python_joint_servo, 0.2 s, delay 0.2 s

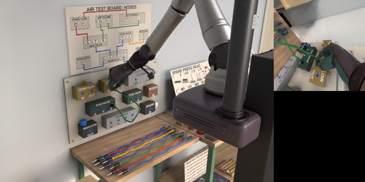R joints 27 50 25 102 -102 -25 -6, 612 50 1151, 59 -3 -81, 5 100 0, 2, tips 15 35 124, 16 59 125, 7 45 63, -10 43 55, -22 42 51. Torso joints 971. Base. Camera -405 790 1604, 71 -61 -35, -66 -75 0
arm.servo_j([0.473, 0.873, 0.441, 1.778, -1.775, -0.433, -0.098])
arm.gripper.move(0.002)
arm.move_thumb(0.015, 0.035, 0.124)
arm.move_index(0.016, 0.059, 0.125)
arm.move_middle(0.007, 0.045, 0.063)
arm.move_ring(-0.010, 0.043, 0.055)
arm.move_little(-0.022, 0.042, 0.051)
torso.move(0.971)
base.move(0.000, 0.000, 0.000)

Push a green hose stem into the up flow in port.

arm.servo_j([0.451, 0.881, 0.421, 1.743, -1.804, -0.446, -0.054])
arm.gripper.move(0.000)
arm.move_thumb(0.017, 0.051, 0.118)
arm.move_index(0.018, 0.044, 0.119)
arm.move_ring(-0.010, 0.044, 0.055)
